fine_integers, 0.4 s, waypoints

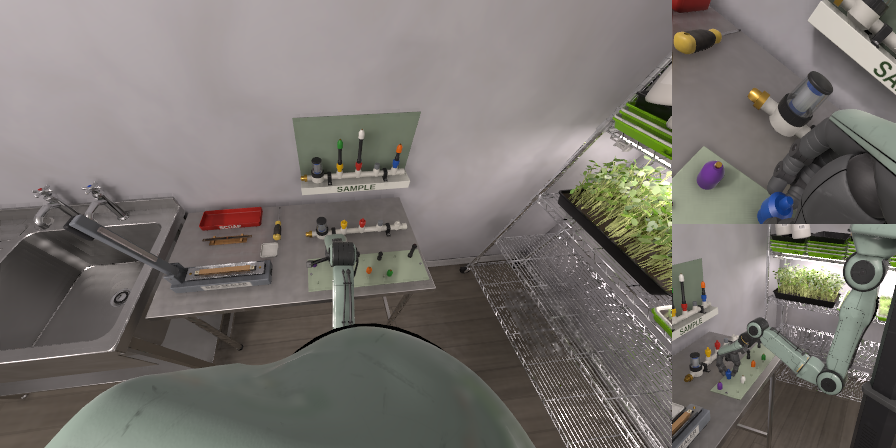R 501 235 45, 0 0 -100, 86 51 0, 19, tips 20 36 148, 31 75 150, 8 74 150, -13 49 75. Base. Head 25 51. Camera 99 32 818, 57 27 -78, 42 -91 0
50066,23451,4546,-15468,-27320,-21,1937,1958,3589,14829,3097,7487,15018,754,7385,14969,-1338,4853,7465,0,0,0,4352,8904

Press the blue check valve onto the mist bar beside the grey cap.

51278,23011,13129,-15474,-27328,-36,437,2132,5097,14445,2969,6682,14804,724,6626,14677,-1338,4966,7021,-11,0,-3,4335,8903
